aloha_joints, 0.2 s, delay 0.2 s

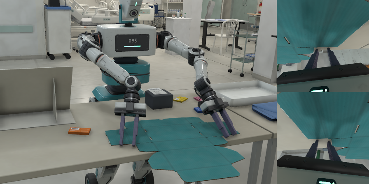R joints 93 13 -123 50 -106 53 -101, 749 -240 17, 55 -28 -78, 45 89 0, 39. L joints 81 13 -99 41 -130 46 -116, 800 219 17, 71 17 -68, -24 97 0, 39. Torso joints 295. Base. Camera 1892 -666 607, -89 36 -29, 37 93 3
[1.407, 0.235, -1.726, 0.719, -2.274, 0.806, -2.023, 0.31, 1.625, 0.232, -2.152, 0.870, -1.856, 0.922, -1.770, 0.31, 0.295, 0.000, 0.000, 0.000]

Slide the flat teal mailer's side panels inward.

[1.427, 0.366, -1.766, 1.047, -2.378, 0.952, -1.805, 0.31, 1.669, 0.309, -2.171, 1.087, -1.934, 0.930, -1.652, 0.31, 0.296, 0.000, 0.000, 0.000]
